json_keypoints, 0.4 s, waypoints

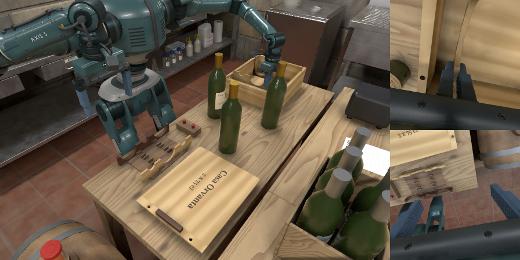R 361 -357 1169, 1 0 -100, 0 -100 0, 110. L 442 416 911, -1 -1 -100, -3 100 -1, 7. Base. Camera 887 -653 1537, -49 60 -63, 77 64 0
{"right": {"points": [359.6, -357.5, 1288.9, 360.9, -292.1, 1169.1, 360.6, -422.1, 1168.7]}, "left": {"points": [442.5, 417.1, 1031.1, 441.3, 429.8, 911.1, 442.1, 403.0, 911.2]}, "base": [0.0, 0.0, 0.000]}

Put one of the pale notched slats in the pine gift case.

{"right": {"points": [359.5, -357.6, 1288.6, 360.8, -292.2, 1168.9, 360.5, -422.2, 1168.4]}, "left": {"points": [441.4, 416.2, 978.7, 440.9, 426.2, 858.7, 441.6, 406.2, 858.7]}, "base": [-0.1, 0.0, 0.000]}
